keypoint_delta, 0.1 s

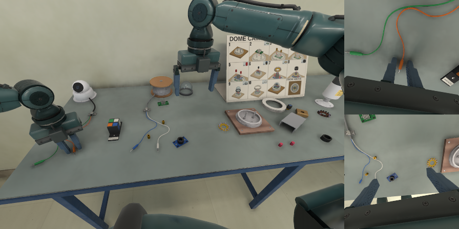R 75 234 410, 0 100 0, 97 0 24, 110. L -335 388 289, 0 100 -1, 84 1 54, 23. Base. Head -14 40. Camera 400, 0 64 77, 100 0 0

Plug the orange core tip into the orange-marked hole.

R500500500 L500500500481500488519500512 B500500500 E501499
